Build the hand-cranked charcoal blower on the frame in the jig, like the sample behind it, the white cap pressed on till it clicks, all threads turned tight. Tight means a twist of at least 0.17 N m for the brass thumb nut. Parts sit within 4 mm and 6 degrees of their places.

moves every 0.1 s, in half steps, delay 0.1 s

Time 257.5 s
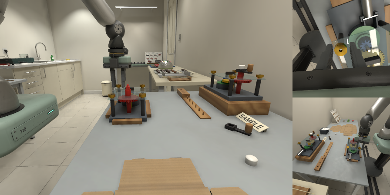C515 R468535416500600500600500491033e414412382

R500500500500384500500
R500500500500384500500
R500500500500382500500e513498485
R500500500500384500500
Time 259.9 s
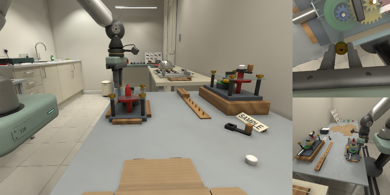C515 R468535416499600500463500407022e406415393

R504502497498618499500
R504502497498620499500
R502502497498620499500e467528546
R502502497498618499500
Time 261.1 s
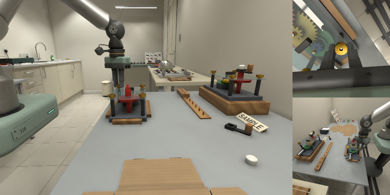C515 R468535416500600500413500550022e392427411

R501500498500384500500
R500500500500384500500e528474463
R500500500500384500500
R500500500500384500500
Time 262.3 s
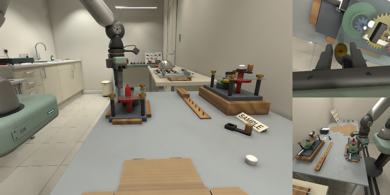C515 R468535416500600500556500417033e410413387

R500500500499384502500
R500500500502384501500
R498500499502384501500e515496481
R500500500500384500500
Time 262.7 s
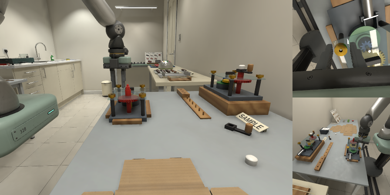C515 R468535416500600500600500491033e415412382

R499500502500384500500
R500500500500384500500
R500500500500384500500
R500500500500384500500
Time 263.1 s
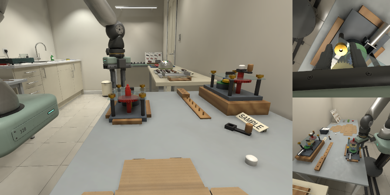C515 R468535416500600499569501572033e419411378

R501500498502384501500e513498485
R500500500502398501483
R500500500500482500500
R500500500500572500500
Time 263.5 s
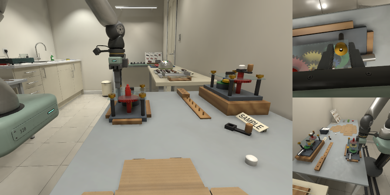C515 R468535416500600500502500600024e422411374

R500500500500612500500
R500500500500618500500
R500500500500616500500
R500500500498616499490e479504525
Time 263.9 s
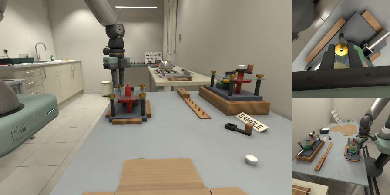C515 R468535416500600500574500567024e420411377

R502500501498618499500
R502500501500618500500
R502500501500616500500
R502500501500616500500e478506527
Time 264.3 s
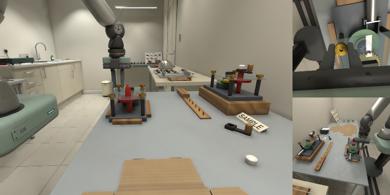C515 R468535416500600500599500484024e415412381

R502500501500616500500
R502500501500616500500
R502502501500618500500
R502502501500618500500
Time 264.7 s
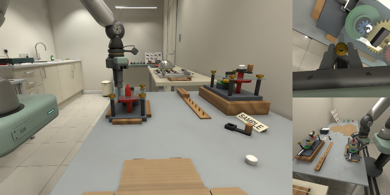C515 R468536416500600500549500413024e411413387

R503502499500616500500e474512534
R503502499498616499500
R503502499498618499500
R503502499500616500500
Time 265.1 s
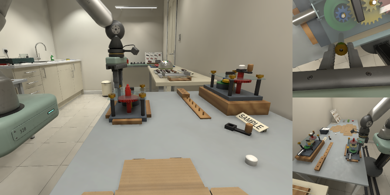C515 R468536416500600500462500407024e406415393

R503502499500616500500e471522539
R503502499498616499500
R503502499497618501500
R501502498500618500500
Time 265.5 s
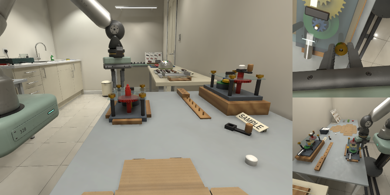C515 R468536416500600500404500472024e399420401

R501502498498616499500e469534547
R501502498498608499500
R501502498500566500500
R501502498500522500500
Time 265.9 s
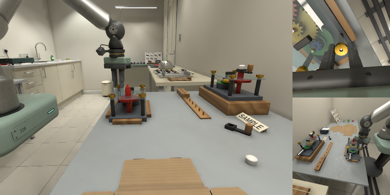C515 R468536416500600500414500551024e393426410

hold
hold
R501502498500450500510
R501502498500400500509e523474467
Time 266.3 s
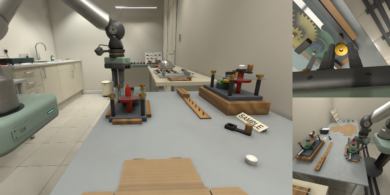C515 R468536416500600500413500550024e393427411

R500500500500384500500
R499498502500384500500
R500500500500384500500
R500500500500384500500
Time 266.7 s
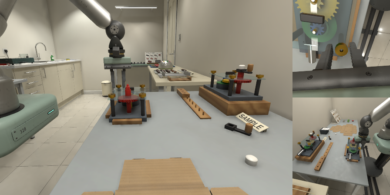C515 R468536416500600500406500465033e399421403

R500500500500384500500e526480466
R500500500500384500500
R500500500500382500500
R500498500500384500500
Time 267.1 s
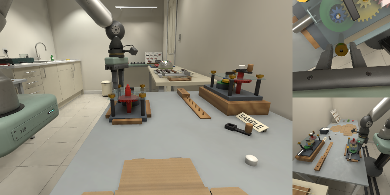C515 R468536416500600500469500405033e405416394

R500500500500384500500e522490473
R500500500500384500500
R500500500500384500500
R500500500499384502500
